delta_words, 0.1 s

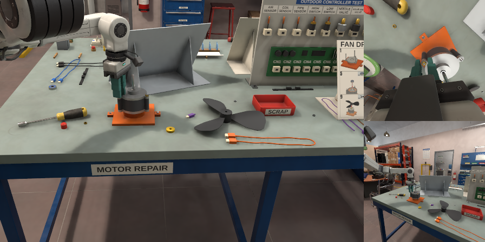R -198 491 1015, 0 100 0, 35 0 94, 19. Base. Camera 1479, 2 51 86, 100 -4 0

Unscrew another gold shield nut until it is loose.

R right 1 up 1 cw 27 B500500500
